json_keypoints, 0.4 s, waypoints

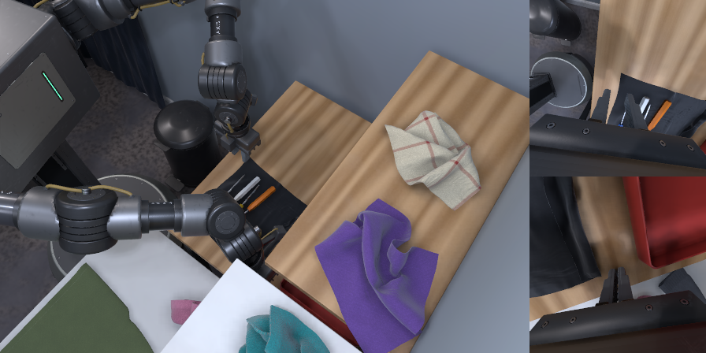R 708 -45 821, 21 0 -98, 95 -23 20, 4. L 513 221 856, 0 0 -100, 97 -23 0, 27. Base. Camera 858 -269 1842, -23 41 -88, 90 44 -3
{"right": {"points": [683.5, -44.5, 938.0, 696.7, -42.3, 818.1, 719.6, -47.8, 823.0]}, "left": {"points": [513.1, 221.1, 976.1, 536.1, 215.4, 856.2, 490.8, 226.1, 856.1]}, "base": [0.0, 0.0, 0.000]}

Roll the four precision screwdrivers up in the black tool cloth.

{"right": {"points": [668.7, -37.6, 969.9, 671.6, -34.9, 848.8, 703.4, -42.3, 853.9]}, "left": {"points": [512.7, 221.1, 976.1, 535.8, 215.4, 856.2, 490.4, 226.1, 856.1]}, "base": [-0.1, 0.0, 0.000]}
